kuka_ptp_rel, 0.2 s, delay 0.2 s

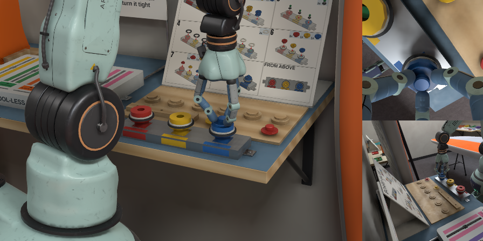R joints -1 2 127 0 41 54, 333 8 927, 0 0 -100, 61 -79 0, 23, tips 0 -19 146, 17 10 146, -17 9 147. Torso joints 213. Camera -546 -739 1431, 65 64 -41, 69 -72 -4

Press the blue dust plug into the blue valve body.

PTP_REL {A1 0.04, A2 0.57, A3 0.08, A4 0.01, A5 -0.63, A6 -0.05}
GRIP(7.6)
